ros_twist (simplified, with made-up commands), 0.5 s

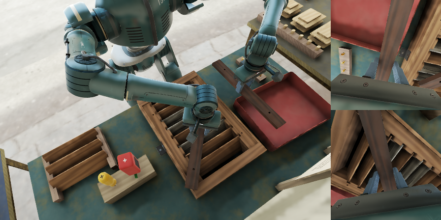R 511 -40 106, 0 0 -100, -68 -73 0, 39. L 454 216 107, -1 0 -100, 0 -100 0, 39. Base. Camera 708 -236 743, -46 19 -87, 51 86 -8

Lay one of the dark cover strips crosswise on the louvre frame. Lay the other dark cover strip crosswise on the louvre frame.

right_twist: {linear: {x: 0.066, y: 0.025, z: -0.005}, angular: {x: 0.00, y: 0.01, z: -0.84}}
right_gripper: {position: 0.029}
left_twist: {linear: {x: 0.000, y: 0.000, z: 0.000}, angular: {x: 0.00, y: 0.00, z: 0.00}}
left_gripper: {position: 0.029}
cmd_vel: {linear: {x: 0.000, y: 0.000}, angular: {z: 0.000}}
